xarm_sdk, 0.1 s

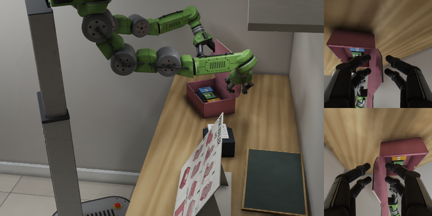R 688 -164 1023, 22 61 -76, -97 22 -10, 34, tips 18 -25 147, 18 25 147, -18 25 147, -18 -24 147. L 696 157 1024, 20 -62 -76, 98 20 10, 33, tips 18 25 147, 18 -24 146, -18 -25 147, -18 25 147. Base. Camera -163 -1822 1931, 25 84 -48, 95 -30 -3
right.set_servo_cartesian([688.1, -163.6, 1023.4, -172.5, 39.8, -98.0])
right.set_gripper_position(226)
right.move_thumb(18.5, -24.7, 146.9)
right.move_index(18.4, 24.9, 146.6)
right.move_middle(-18.4, 24.7, 146.6)
right.move_ring(-18.4, -24.4, 146.6)
left.set_servo_cartesian([695.5, 157.1, 1023.9, 172.6, 40.1, 96.7])
left.set_gripper_position(224)
left.move_thumb(18.3, 24.8, 146.6)
left.move_index(18.4, -24.4, 146.4)
left.move_middle(-18.4, -24.6, 146.7)
left.move_ring(-18.4, 24.6, 146.8)
base.move(0.0, 0.0, 0.0)

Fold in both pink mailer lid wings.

right.set_servo_cartesian([689.9, -163.7, 1023.2, -172.6, 39.9, -98.0])
right.set_gripper_position(225)
right.move_thumb(18.5, -24.7, 147.0)
right.move_index(18.4, 25.2, 146.7)
right.move_middle(-18.4, 24.7, 146.7)
right.move_ring(-18.4, -24.5, 146.7)
left.set_servo_cartesian([696.5, 156.7, 1023.7, 172.6, 40.1, 96.7])
left.set_gripper_position(227)
left.move_thumb(18.3, 24.5, 146.7)
left.move_index(18.4, -24.8, 147.2)
left.move_middle(-18.4, -25.0, 147.0)
left.move_ring(-18.4, 25.0, 147.0)
base.move(-0.1, -0.1, 0.0)
